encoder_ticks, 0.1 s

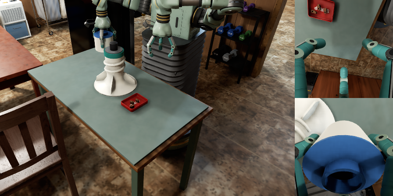R joints 112 54 -99 120 -111 112 -5, 410 -256 963, 0 0 -100, -83 -55 0, 100, tips 0 -58 147, 50 29 147, -50 29 147. L joints 128 33 -111 102 -91 103 -117, 460 158 1041, 0 0 -100, -84 -55 0, 80, tips 0 48 147, 42 -24 147, -42 -24 146. Torso joints 272. Base. Camera 1360 673 1550, -67 -43 -61, -56 83 3
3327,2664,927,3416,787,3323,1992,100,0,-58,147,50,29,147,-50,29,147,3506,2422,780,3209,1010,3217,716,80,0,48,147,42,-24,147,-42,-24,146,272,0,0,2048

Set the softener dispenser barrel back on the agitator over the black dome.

3426,2614,939,3357,848,3400,1951,85,0,-18,139,-2,-1,128,2,-1,127,3506,2422,780,3211,1009,3216,717,80,0,48,147,42,-24,147,-42,-24,147,273,0,0,2048
